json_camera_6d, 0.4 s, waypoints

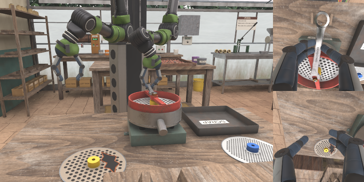R -276 -58 828, 0 97 25, 94 -9 34, 50, tips 0 -34 146, 12 33 147, -12 33 147. L 64 -27 986, -8 97 24, 99 6 9, 11, tips 0 13 144, 12 -14 146, -12 -15 146. Base. Camera 1189, 0 -97 -26
{"right": {"position": [-0.276, -0.058, 0.828], "rotation": [-0.354, -0.238, 0.905, 0.935, -0.087, 0.343], "gripper": 0.050, "thumb": [0.000, -0.034, 0.146], "index": [0.012, 0.033, 0.147], "middle": [-0.012, 0.033, 0.147]}, "left": {"position": [0.064, -0.027, 0.986], "rotation": [-0.071, -0.247, 0.966, 0.994, 0.064, 0.090], "gripper": 0.011, "thumb": [0.000, 0.013, 0.144], "index": [0.012, -0.014, 0.146], "middle": [-0.012, -0.015, 0.146]}, "base": [0.000, 0.000, 0.000]}

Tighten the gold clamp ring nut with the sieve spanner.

{"right": {"position": [-0.276, -0.058, 0.829], "rotation": [-0.355, -0.238, 0.904, 0.935, -0.089, 0.344], "gripper": 0.050, "thumb": [0.000, -0.034, 0.146], "index": [0.012, 0.033, 0.147], "middle": [-0.012, 0.033, 0.147]}, "left": {"position": [0.061, -0.027, 0.986], "rotation": [-0.095, -0.247, 0.964, 0.992, 0.060, 0.113], "gripper": 0.000, "thumb": [0.000, -0.009, 0.133], "index": [0.012, 0.005, 0.137], "middle": [-0.012, 0.006, 0.137]}, "base": [0.000, 0.000, 0.000]}
